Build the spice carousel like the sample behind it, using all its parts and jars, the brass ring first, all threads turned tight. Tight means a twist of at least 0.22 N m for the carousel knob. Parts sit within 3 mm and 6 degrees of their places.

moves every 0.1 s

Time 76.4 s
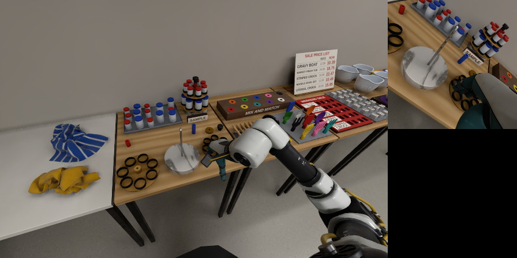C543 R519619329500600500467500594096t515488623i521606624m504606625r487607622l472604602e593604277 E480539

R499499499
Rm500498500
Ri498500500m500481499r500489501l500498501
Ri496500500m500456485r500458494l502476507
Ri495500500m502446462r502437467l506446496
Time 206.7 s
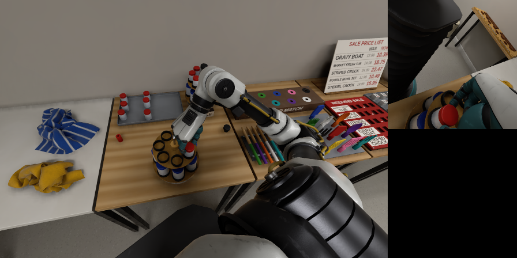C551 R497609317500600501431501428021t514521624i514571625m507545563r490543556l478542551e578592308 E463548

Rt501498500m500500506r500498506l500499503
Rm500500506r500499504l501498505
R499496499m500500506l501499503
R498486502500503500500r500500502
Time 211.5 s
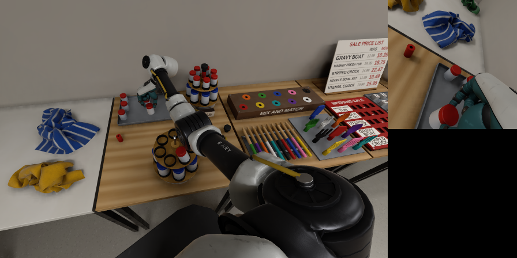C551 R449629389500600500400500499016t515524624i515567625m507544567r490540559l479540554e502592318 E463548

R539465469500496500500m500500497r500501498l500501498
R538470462499496500500
R538473458499496500500m500501498r500501499l500501498
R537474456499495500500
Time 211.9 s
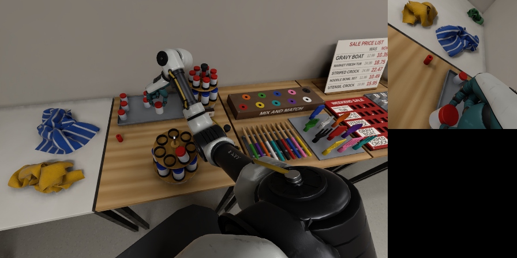C551 R463618376500600501400500494017t515524624i515567625m507545564r490541557l478541552e516604315 E463548

R537474456499494499500
R536471457499491499500r499501499l500501499
R536470457499488500500
R534470457499485500500
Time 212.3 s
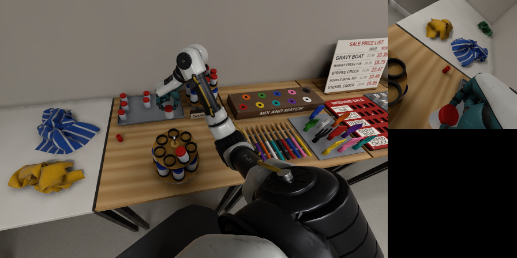C551 R477608361500600502401500484017t515524624i515567625m507545563r490542556l478542551e535607314 E463548

R534473455499483500500
R532481452499482500500
R529491450498483500500
R523501455498487500500
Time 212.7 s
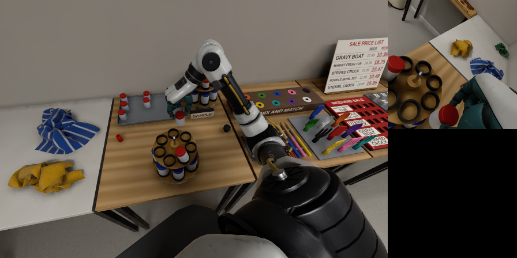C551 R489601343500600502407501463017t515524624i515567625m507545563r490542556l478542551e560599314 E463548

R516507465498492500500
R508507479
hold
hold
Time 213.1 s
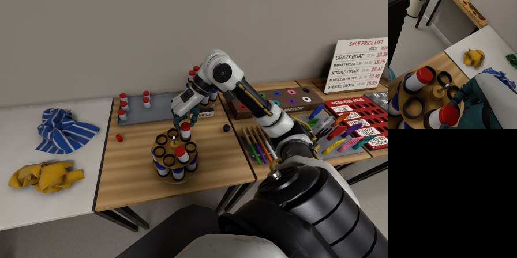C551 R493604334500600501410500456017t515524624i515567625m507545563r490542556l478542551e573592312 E463548

R498499500
hold
hold
R499500499
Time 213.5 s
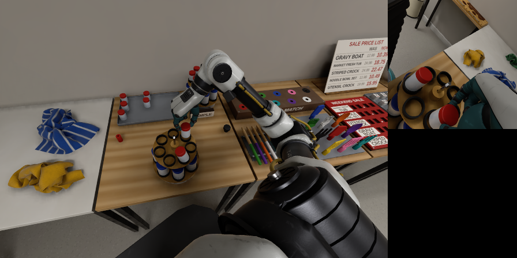C551 R493604334500600500410500456017t515524624i515567625m507545563r490542556l478542550e573592311 E463548

R498503499
R498509499
R498512499
R499511499
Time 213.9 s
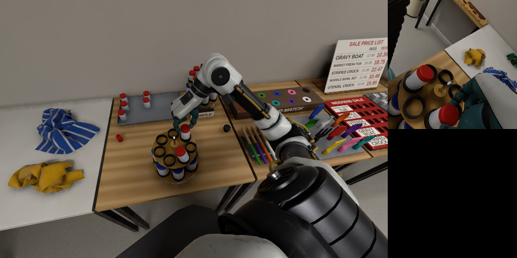C551 R493607334500600500410500456017t515524624i515567625m507545563r490542556l478542550e572595310 E463548

R499507499
hold
R499500499t500509498i501491498
Rt500503499i500497499
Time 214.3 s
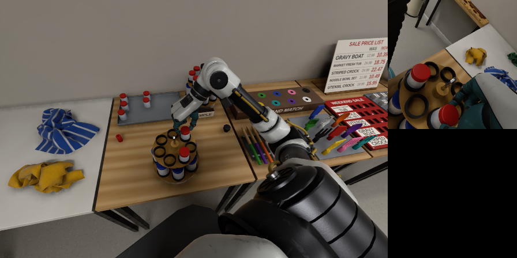C551 R493609334500600500410500456017t515524624i515567625m507545563r490542556l478542550e572596309 E463548

Rt500499500i500501500
Rt500497500i500503500
Rt500495500i500505500
Rt500495500i500506500m500499505r500500503l501498504
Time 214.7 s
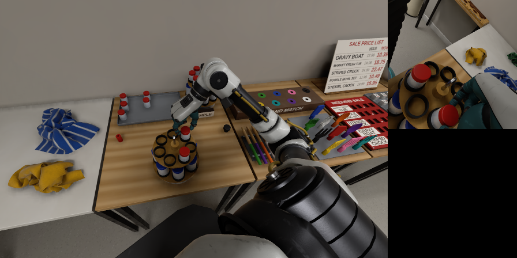C551 R493609334500600500410500456022t515521624i515571625m507545563r490542556l478542550e572596309 E463548

Rt500497500i500504500m499499506r500499504l500499503
Rt500501500m499500506r500498507l501498505
R499498499500501500500t500501500m500500506r500500504l500499503
R496496504499507499500m500499505r500501503
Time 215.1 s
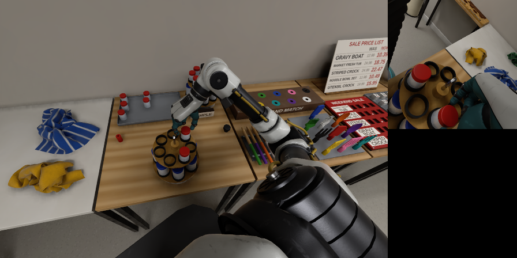C551 R493609334500600500410500456025t515519624i515575625m506544571r490541562l478539556e572596309 E463548

R492494511497514499500r500500502l500500502
R485494522496519499500r500500502
R478496532496520499500t500498500i500501500l501500502
R471499541495521499500r500499501
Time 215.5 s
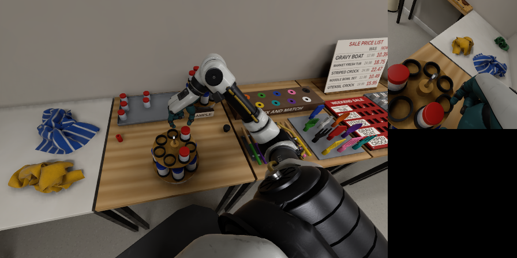C551 R488608342501600495403499476025t515519624i515575625m506543574r490541565l478539558e562602310 E463548

R466501546495521499500r500499501l501500501
R463503548495521499500l500500501
R462503548496521499500
R461503546496521499500m500500501r500500501
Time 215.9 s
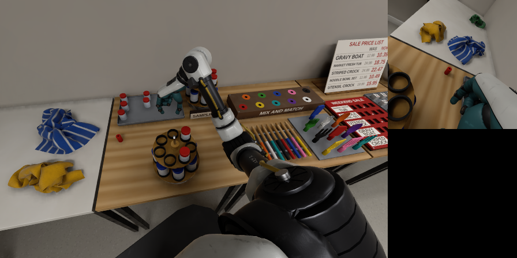C551 R477609357499599488400499500027t515517624i515576625m506543574r490541566l478539559e535607313 E463548

R461502545496521500500
R459503544496521501500
R458504543497521501500
R456505542497521501500
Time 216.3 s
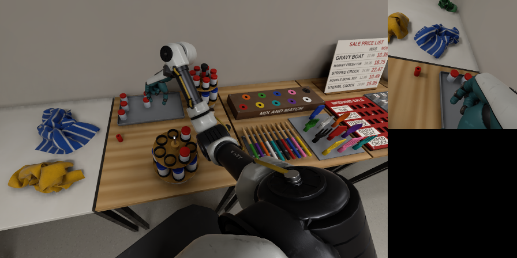C551 R460611376494598481405500530027t515517624i515576625m506543574r490541566l478539559e514601316 E463548

R456506540497521501500
R454507536497521502500
R453510532498521502500
R451513524498522503500
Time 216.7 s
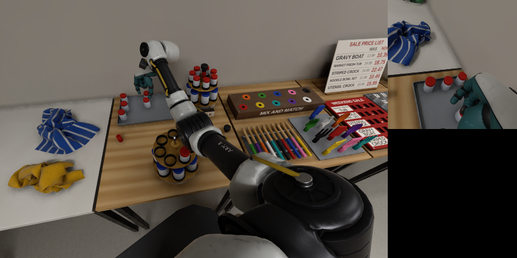C551 R443614390487597478416501554027t515517624i515576625m506543574r490541566l478539559e499590318 E463548

R450516517498522503500
R448520506498522504500
R450521498498521504500
R456523489498521504500
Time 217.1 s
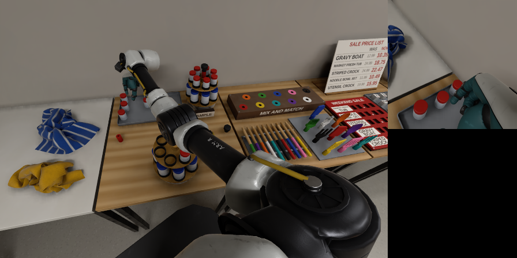C551 R424622394477595479434501575027t515517624i515576625m506543574r490541566l478539559e488582316 E463548

R464522486498522504500
R474521484499522504500
R483519484499521504500
R492515486499520504500
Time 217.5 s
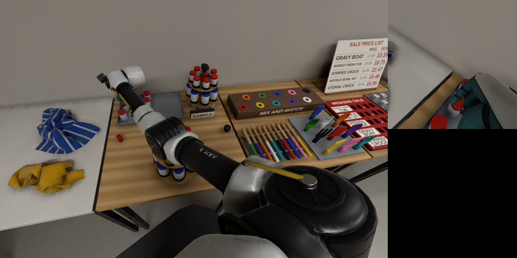C551 R413629390468593483454500589027t515517624i515576625m506543574r490541566l478539559e482588307 E463548

R497512488499517504500
R499506493499511503500
R500502496
hold
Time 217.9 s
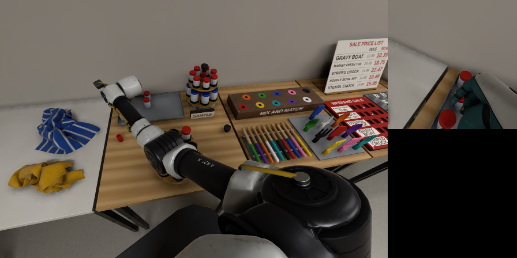C551 R411633387461591488472500596027t515517624i515576625m506543574r490541566l478539559e481594302 E463548

hold
hold
B500502498
B501509493
B503519486
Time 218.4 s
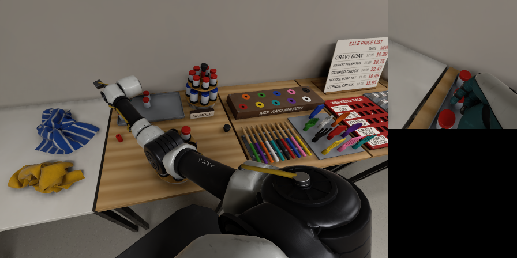C551 R411633387461591488472500596027t515517624i515576625m506543574r490541566l478539559e480594301 E463548

B506530478
B508540471
B509549464
B511556458
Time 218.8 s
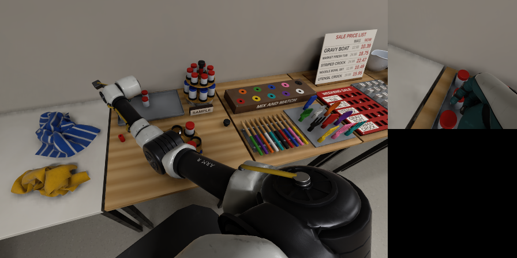C551 R410633387461591488472500596027t515517624i515576625m506543574r490541566l478539559e480594301 E463548

B512561454
B514566450
B514569448
B515571447
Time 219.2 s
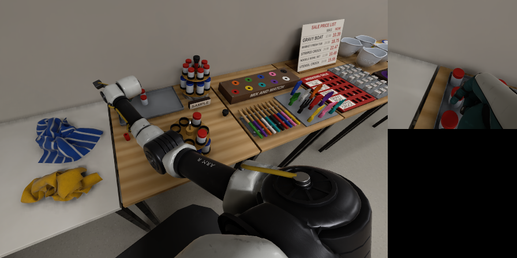C551 R411633387461591488472500596027t515517624i515576625m506543574r490541566l478539559e480594302 E463548

B515571447
B514568449
B513565451
B512558456
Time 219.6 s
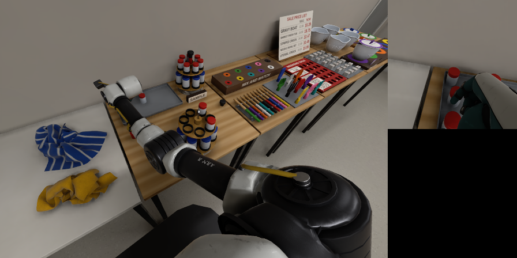C551 R412634388461592488472500596027t515517624i515576625m506543574r490541566l478539559e480594302 E463548

B511553460
B509545467
B507537473
B505527480
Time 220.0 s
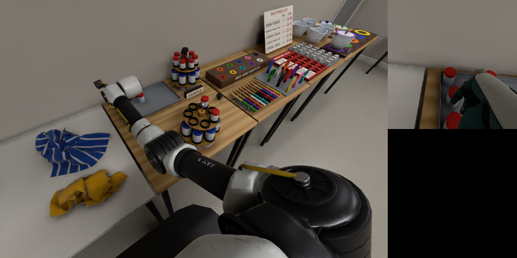C551 R412634388461592488472500596027t515517624i515576625m506543574r490541566l478539559e482594303 E463548

B502516487
B501507495
hold
hold
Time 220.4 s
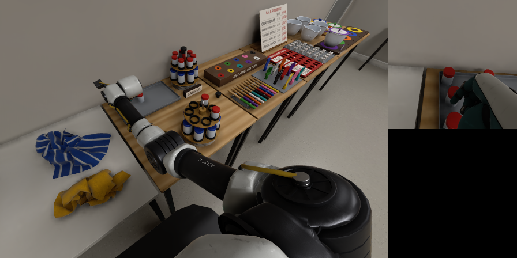C551 R412633387461591488472500596027t515517624i515576625m506543574r490541566l478539559e482594302 E463548

hold
hold
hold
hold
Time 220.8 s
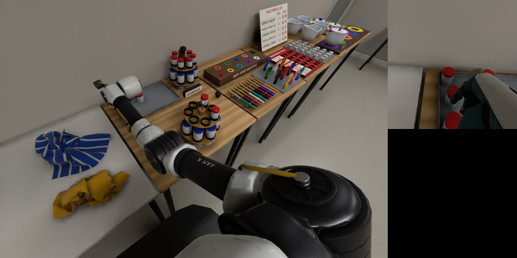C551 R411633387461591488472500596027t515517624i515576625m506543574r490541566l478539559e481594302 E463548

hold
hold
R503495501500502500500
R505494502500505500500
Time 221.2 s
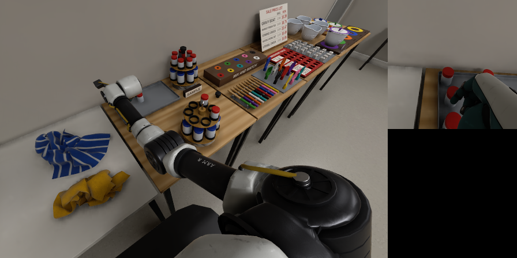C551 R412633388461591489473500596027t515517624i515576625m506543574r490541566l478539559e481594302 E463548

R508496505501508500500
R509501507501510500500
R507502505
R504501502500504500500
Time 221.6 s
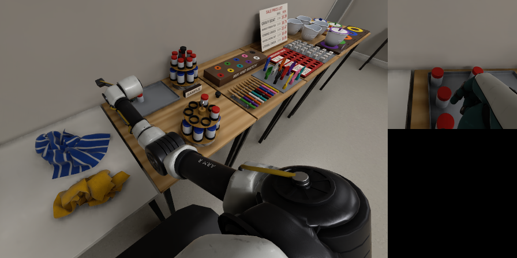C551 R415633390460591493483500598027t515517624i515576625m506543574r490541566l478539559e482595302 E463548

R501499499
hold
hold
R499506497
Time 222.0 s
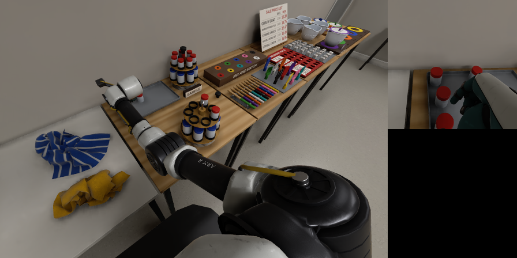C551 R415633390460591493484500599027t515517624i515576625m506543574r490541566l478539559e482595301 E463548

R498515497t500505500i500494500
R499521497
R499519498i500494500
R500513498t500504500i500494500
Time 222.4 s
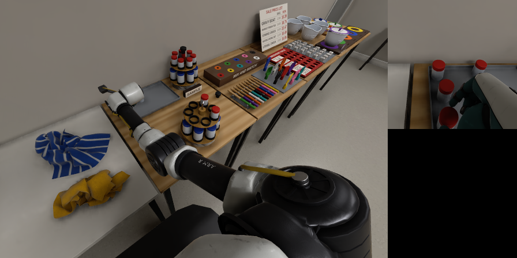C551 R414641390460591493483500599020t515522624i515570626m506543574r490541566l478539559e482596301 E463548

R500507498i500494500
R501502499t500504500i500494500
R501501499t500502500i500496499
Rt500506499i501492498m500500498r500500498l501500499
Rt501511498i502489497m500500497r500500497l501500497
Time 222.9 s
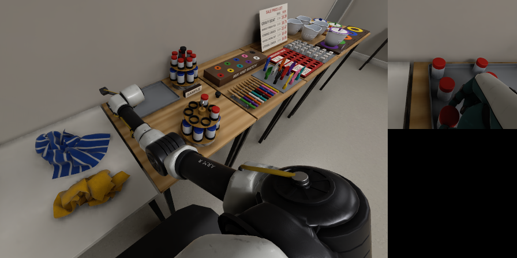C551 R414642390460591494483500599017t515523624i515567626m506543574r490541566l478539559e482596302 E463548

R500499498i502489497m500500497r500500497
R502497498500499500500t500513497i501488497m500500497r500500497l501500497
R507486497500495500500i501488497m500500497r500500497
R516474497500490500500m500500497r500500497l501501498
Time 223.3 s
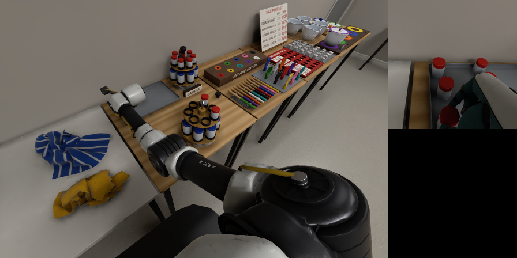C551 R416640389460591492480500598016t515524624i515567626m506543569r490540561l479539555e483597301 E463548

R529463496500485500500m500500497r500500497l500500498
R541462492500481500500
R549463489500479500500t501512498m500500497r500501497l500500498
R552465486500478500500
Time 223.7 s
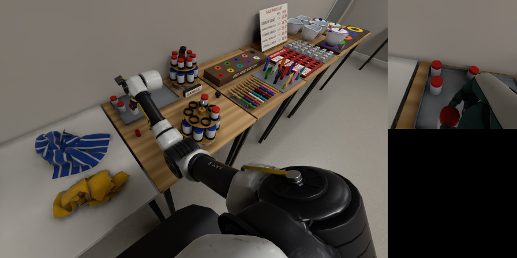C551 R431627387463591483458500591016t515524624i515567626m507543566r490541558l479540553e493604303 E463548

R552469484500478500500m500500497r500501498l500501498
R552472482499478500500
R554474479499478500500
R554474478499478500500m500501499r500501499l500501499
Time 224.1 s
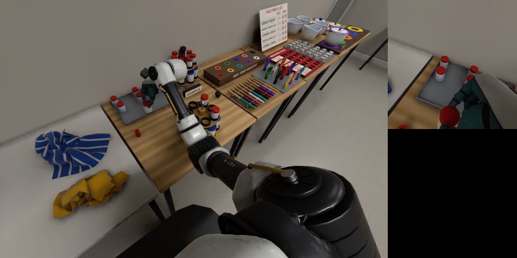C551 R451618379469592474434500576016t515524625i515567626m507543564r490541557l478541551e510608308 E463548

R553475476500478500500
R552474475499478500500
R550474475499479500500
R551473474499479500500
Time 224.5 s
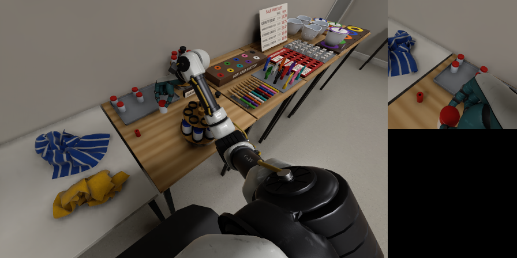C551 R470609370478592467416500555017t515524625i515567626m507544563r490542556l478542551e532607314 E463548

R551473475499479500500
R552473475499479500500
R552475477499479500500
R554477479499480500500
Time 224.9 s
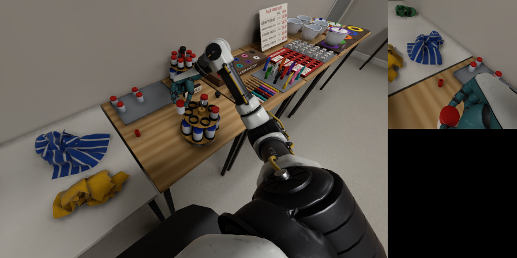C551 R490600361488592462405500530017t515524625i515567626m507544563r490542556l478542551e557597317 E463548

R556483484499480501500
R559489490499480501500
R558500500499481500500
R555509508499482500500
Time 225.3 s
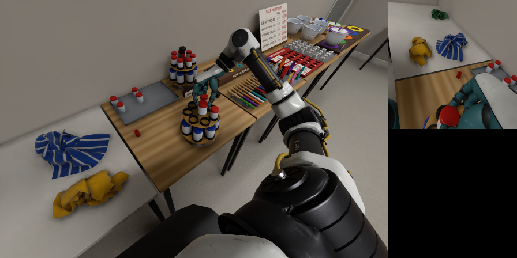C551 R511598359498592460400500505017t515524625i515567626m507544563r490542556l478542551e576582316 E463548

R542515513499486500500
R529515513500489500500
R515510508
hold
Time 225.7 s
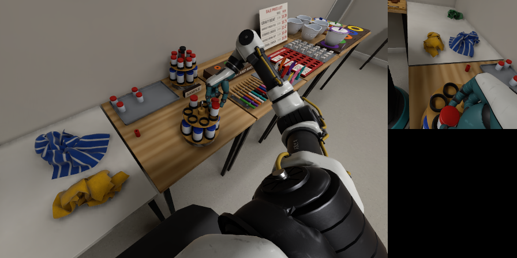C551 R522604362503591460400499493017t515524625i515567626m507544563r490542556l478542551e575582316 E463548

hold
hold
hold
R500501500
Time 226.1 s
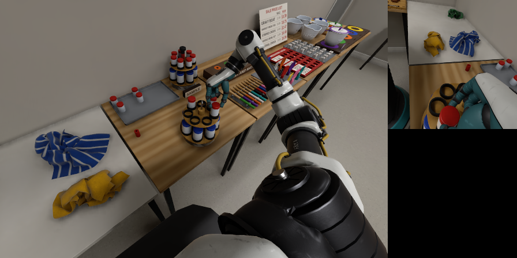C551 R522604363503592460400500492017t515524625i515567626m507544563r490542556l478542551e575582316 E463548

R500504502
R499508501
R499511500
R500510499
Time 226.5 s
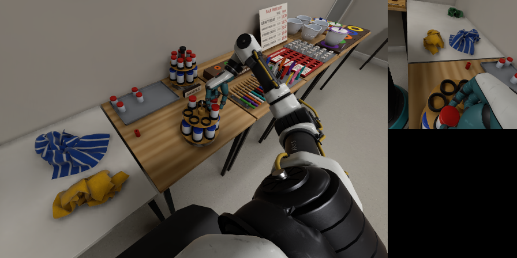C551 R522608363503591460400500492017t515524625i515567626m507544563r490542556l478542551e573584316 E463548

R500507499
R500502500
R500500501500501500500
R501499503500503500500
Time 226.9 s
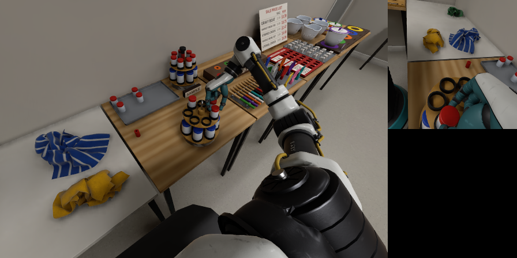C551 R522609364503591460400500493017t515524625i515566626m507544563r490542556l478542551e573585316 E463548

R502499506500504500500
R502499508500505500500
R502499508500505500500
R501499506500505500500
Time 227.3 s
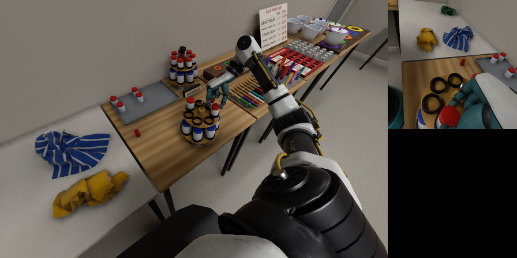C551 R523609367500591459400500499017t515524625i515566626m507544563r490542556l478542551e572584317 E463548

R500499505
hold
R500500500500501500500t501509498i501491498r499501500
Rt500503499i500497499r500501500
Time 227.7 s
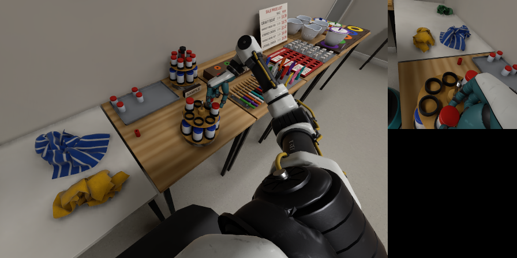C551 R523609368499591459400499502017t515523625i515566626m507544563r490543556l478542551e572584317 E463548

R500499499t500499500i500501500r500499500
Rt500497500i500503500r500499500
Rt500495500i500505500
Rt500495500i500508500m500499505r500499504l501498502
